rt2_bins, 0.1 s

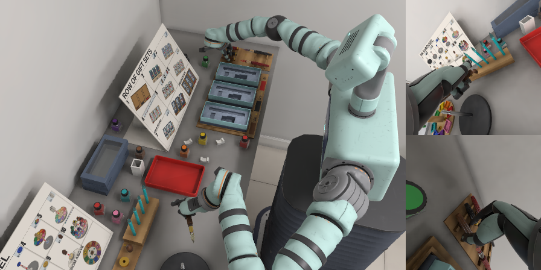R 504 -579 23, -37 0 -93, 0 -100 0, 13, tips 13 21 105, 12 57 105, 5 37 62. L 436 289 147, 0 0 -100, -91 -42 0, 0, tips 45 -84 66, 20 -39 47, 4 -38 45. Base. Camera 278 723 1142, 16 -59 -79, -97 -26 0

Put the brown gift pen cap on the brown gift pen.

0 128 128 127 128 128 128 214 128 128 128 128 128 128 128 128 128 128 128 128 128 128 128 255 128 128 128 128 128 128 128 128 128 128 128 128
